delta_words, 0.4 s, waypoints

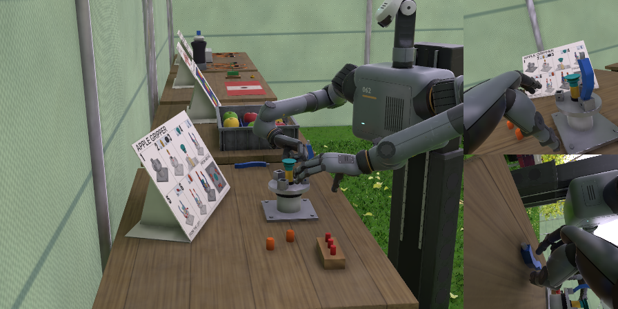R 217 632 1879, 3 70 -71, 94 -27 -22, 22, tips 17 20 123, 26 72 125, 6 44 75, -13 40 67. L 223 525 1453, -46 78 42, 88 46 11, 96, tips 17 13 122, 29 -106 123, 6 -107 125, -18 -107 121. Base. Camera 1510, -1 29 96, 100 2 0

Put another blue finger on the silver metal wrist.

R down 9 tipaway 0 close 1t500501500i500498500m500500500r500500500 L right 0 B500500500
